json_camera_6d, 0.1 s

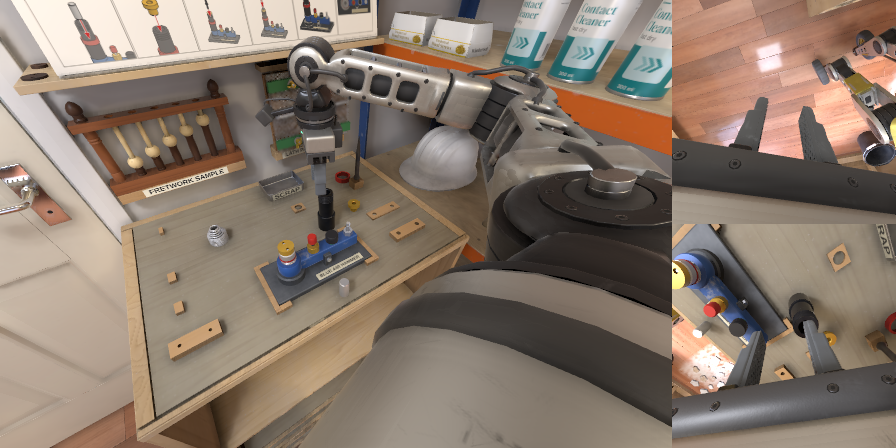R -35 -87 536, 0 72 69, -20 -68 70, 43. L -407 264 63, 0 72 70, 100 -4 5, 35. Base. Head -49 44. Camera 473, 0 -72 -69
{"right": {"position": [-0.035, -0.087, 0.536], "rotation": [-0.980, 0.136, -0.145, -0.198, -0.682, 0.704], "gripper": 0.043}, "left": {"position": [-0.407, 0.264, 0.063], "rotation": [-0.064, -0.696, 0.715, 0.998, -0.043, 0.047], "gripper": 0.035}, "base": [0.000, 0.000, 0.000], "head": [-0.854, 0.768]}

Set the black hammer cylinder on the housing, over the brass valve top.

{"right": {"position": [-0.025, -0.093, 0.562], "rotation": [-0.922, 0.269, -0.280, -0.388, -0.643, 0.660], "gripper": 0.046}, "left": {"position": [-0.407, 0.264, 0.063], "rotation": [-0.064, -0.696, 0.715, 0.998, -0.043, 0.047], "gripper": 0.035}, "base": [0.000, 0.000, 0.000], "head": [-0.854, 0.768]}
